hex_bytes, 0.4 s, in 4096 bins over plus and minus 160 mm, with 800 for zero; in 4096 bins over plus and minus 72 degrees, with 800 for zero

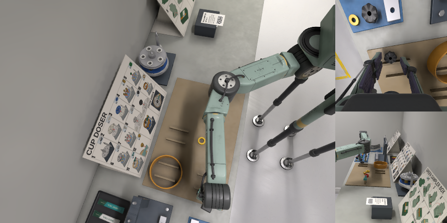R 89 901 14, 0 100 0, -89 0 46, 47. Base. Camera 961, -6 92 38, 100 7 0

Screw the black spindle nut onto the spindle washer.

8038038B18008008009B5800800800
